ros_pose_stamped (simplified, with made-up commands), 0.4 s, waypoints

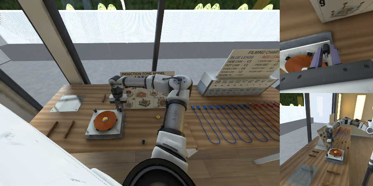R 562 351 73, -16 -9 -98, 47 -88 0, 22. Base. Camera 244 36 628, 66 32 -68, 44 -90 0
pose: {position: {x: 0.5616, y: 0.3506, z: 0.0732}, orientation: {x: 0.966, y: 0.242, z: -0.086, w: 0.023}}
gripper: {position: 0.0218}
base: {forward: 0.0000, left: 0.0000, turn_left: 0.000}

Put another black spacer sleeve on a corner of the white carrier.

pose: {position: {x: 0.5616, y: 0.3507, z: 0.0769}, orientation: {x: 0.966, y: 0.242, z: -0.086, w: 0.023}}
gripper: {position: 0.0271}
